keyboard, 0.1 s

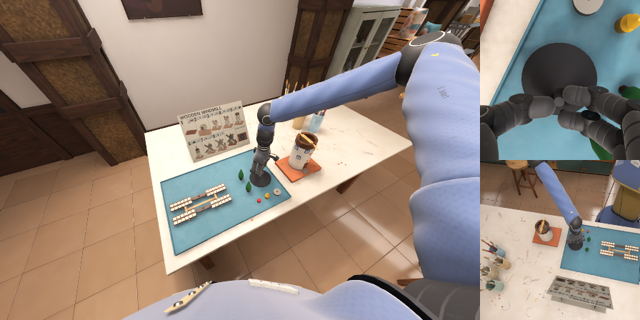R 111 705 566, 0 100 0, -58 0 -81, 5, tips 0 -17 158, 15 12 161, -15 8 159. Base. Head -3 47. Camera 777, 0 74 68, 100 0 0

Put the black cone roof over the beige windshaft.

> r14 w1 x5 index 0 -1 0
